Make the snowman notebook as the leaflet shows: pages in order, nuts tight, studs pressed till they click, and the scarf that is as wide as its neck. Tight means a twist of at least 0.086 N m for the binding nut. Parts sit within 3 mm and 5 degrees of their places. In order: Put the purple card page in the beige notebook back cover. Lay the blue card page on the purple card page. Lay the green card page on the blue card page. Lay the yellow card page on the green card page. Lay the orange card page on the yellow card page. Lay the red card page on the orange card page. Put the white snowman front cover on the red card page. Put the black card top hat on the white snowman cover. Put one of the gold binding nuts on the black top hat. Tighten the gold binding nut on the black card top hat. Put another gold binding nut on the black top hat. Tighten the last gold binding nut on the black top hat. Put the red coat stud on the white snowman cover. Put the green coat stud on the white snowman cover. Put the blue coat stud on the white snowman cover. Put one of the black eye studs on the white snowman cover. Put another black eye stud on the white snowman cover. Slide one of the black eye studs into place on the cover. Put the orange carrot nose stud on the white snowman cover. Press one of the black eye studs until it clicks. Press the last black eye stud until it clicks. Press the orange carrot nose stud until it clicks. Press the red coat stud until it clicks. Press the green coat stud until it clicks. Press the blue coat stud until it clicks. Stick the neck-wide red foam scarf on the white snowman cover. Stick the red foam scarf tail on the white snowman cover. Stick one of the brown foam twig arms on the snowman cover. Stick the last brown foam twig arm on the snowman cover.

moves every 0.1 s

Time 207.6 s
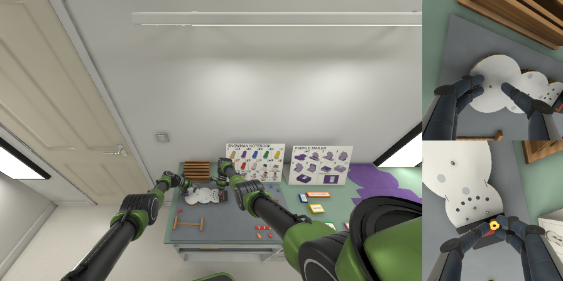C543 R515735373502600504537496593008t500488645i512515646m488510646e536636313 L463736370520598505595479523028t500523645i512478646m488478646e438628297

R498498500498584503500
R498498500499584503500 Lm500496502
R499498499500584502500 Li500498501
R499498500501584502500
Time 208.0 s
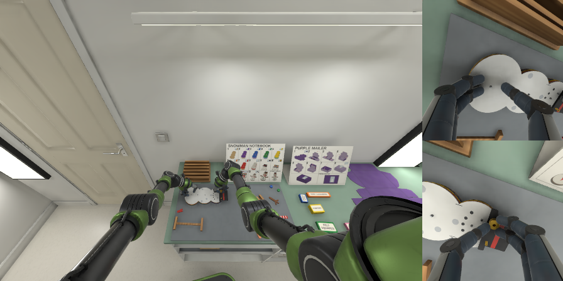C543 R515735373503600500596498529008t500487645i512515646m488510646e542648297 L463736370520598505595479523027t500523645i512478646m488478646e438628297

R500499500502584502500
R500498500502582502500 Lm500495502
R500498500503576501500
R500498501503570501500t500506497 Li500498501
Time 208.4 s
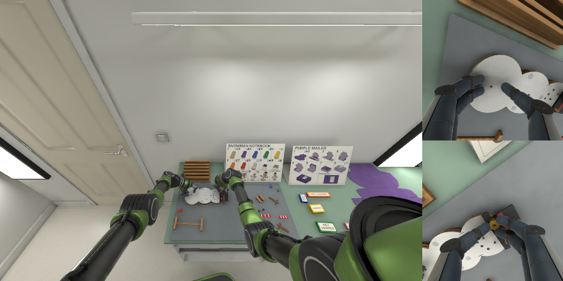C543 R515735373502600498584497445008t500487645i512515646m488510646e544656282 L463736370520598505595479523027t500523645i512478646m488479647e438628297

R499498502504553501500t500503499i500498500m500498500
R499498502503533501500t500499500i500501500m500501500 Lm500494501
Rt500498500i500502500m500502500 Li500497501
Rt500497500i500503499m500503499
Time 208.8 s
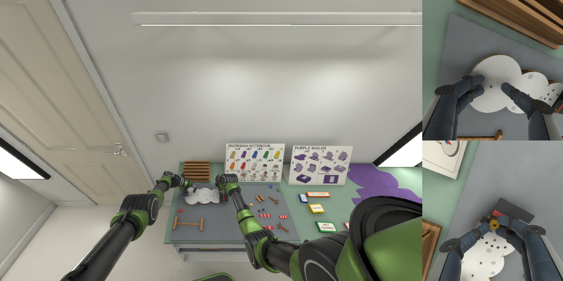C543 R515735373500600499551499414011t500486645i512516646m488512647e543658276 L463736370520598505595479523027t500523645i512478647m488478646e438628297

Rt500497500
Lm500494502
hold
hold
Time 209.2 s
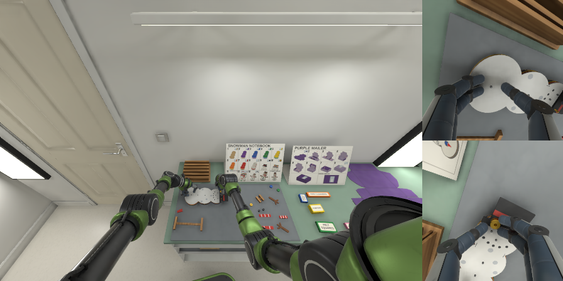C543 R515735374500600500550500413016t500484645i512519646m488515646e543658276 L463736370520598505595479523028t500523645i512478646m488478646e438628297

R500499499500487500500
R500498499500468500500
R500497499500450500500
R499497499500435500500i500498500
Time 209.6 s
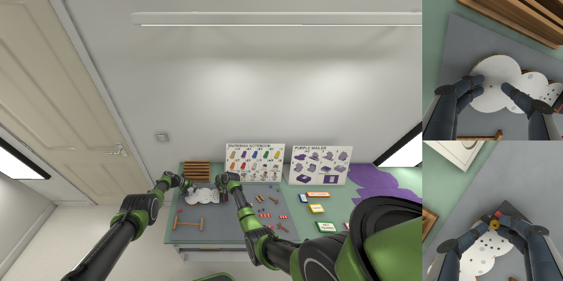C543 R515735373502600500575499434016t500483645i512519646m488514646e543657278 L463736370520598505595479523028t500523645i512478647m488478647e438628298

R498498499500425501500i500497500
R498498499500420502500t500499500i500498500m500502500
R498498499499417502500i500499501m500503501
R499498499499417502500
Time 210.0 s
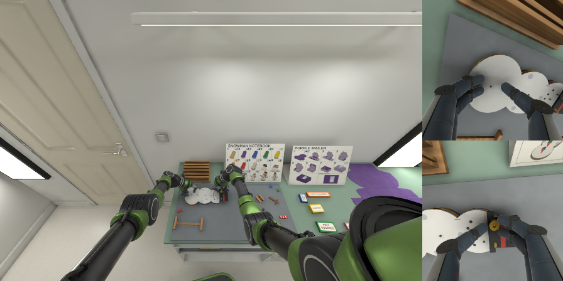C543 R515735373502600501599498512017t500483645i512517646m488516646e543652291 L463736370520598505595479523028t500523645i512478647m488478647e438628297

R499497498499416501500
R500497497500417500500
R500497496501417500500
R501497495502417499500
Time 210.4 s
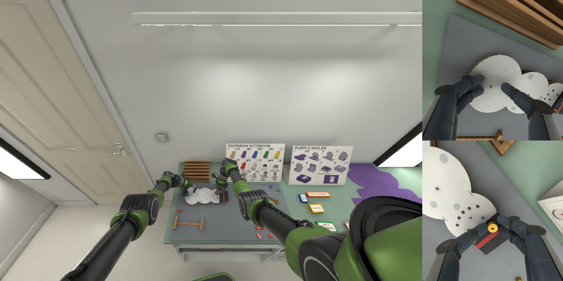C543 R515735373500600504553496584017t500482645i512516647m488517647e539641307 L463736370520598505595479523028t500523645i512478647m488478647e438628297

R501497495502416498500t500499501i500501500
R502498495501416496500
R502498497500416495500
R502497498499416495500
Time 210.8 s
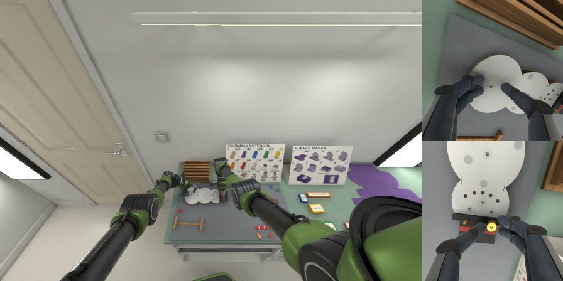C543 R515735373498600506467494594019t500481646i512517647m488517647e532633314 L463736370520598505595479523028t500523645i512478647m488478647e438628297

R502497498497417495500
R501497499497417495500
R501498499497417495500t500501499
R501498500498416496500
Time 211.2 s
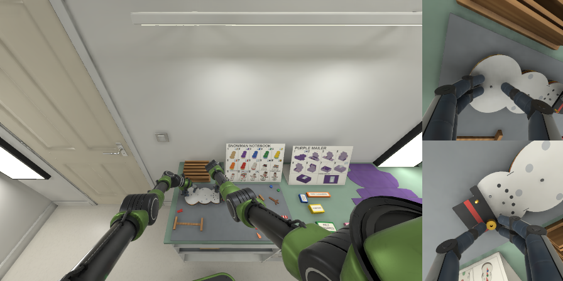C543 R515734373498600501406498534019t500481646i512517647m488517647e528639307 L463736370520598505595479523028t500523645i512478647m488478647e438628297

R501499500499416497500t500502499 Li500497502
R501499500500416498500
R501499499501417498500
R501499499501417499500
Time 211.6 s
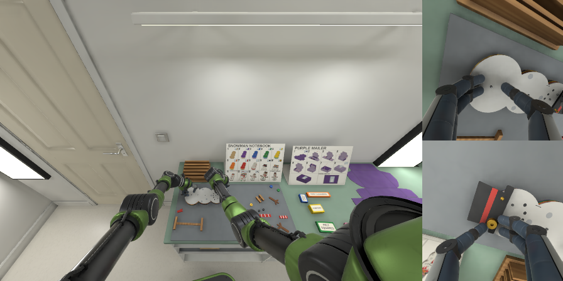C543 R515734373499600498414499448018t500482645i512517647m488517647e532651291 L463736370520598505595479523028t500523645i512478647m488478647e438628297

R500499500502418499500 Li500496501
R500499500502422500500
R500500501502428500500t500500501
R500500501503443501500
